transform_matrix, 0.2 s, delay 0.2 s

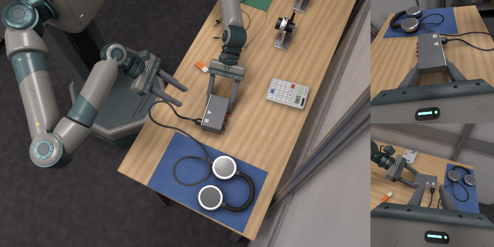R 597 -184 179, 76 12 -64, 16 -99 0, 47. L 698 -92 22, 11 -72 -69, -99 -16 0, 75. Camera 924 -606 1213, -24 30 -92, 88 46 -8
right matrix: 0.636 0.156 0.756 0.597 0.099 -0.988 0.120 -0.184 0.765 -0.002 -0.644 0.179; gripper: 0.047
left matrix: 0.109 -0.987 0.115 0.698 -0.677 -0.158 -0.719 -0.092 0.728 0.001 -0.685 0.022; gripper: 0.075

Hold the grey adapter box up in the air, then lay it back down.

right matrix: 0.636 0.156 0.756 0.626 0.099 -0.988 0.121 -0.172 0.765 -0.002 -0.644 0.160
left matrix: 0.102 -0.988 0.116 0.708 -0.670 -0.154 -0.726 -0.083 0.735 -0.004 -0.678 0.086; gripper: 0.065
